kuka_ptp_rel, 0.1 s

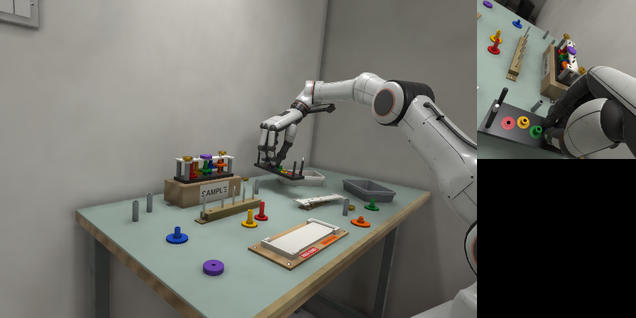R joints 12 46 44 0 122 -142, 716 10 901, 1 9 -100, -2 100 9, 0, tips 23 57 176, 33 75 177, 9 78 178, -14 58 82, -31 58 74. Torso joints 302. Base. Camera -92 573 1065, 87 -46 -17, -45 -89 7

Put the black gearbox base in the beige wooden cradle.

PTP_REL {A1 0.00, A2 0.02, A3 -0.08, A4 -0.04, A5 0.08, A6 -0.01}
GRIP(0.5)
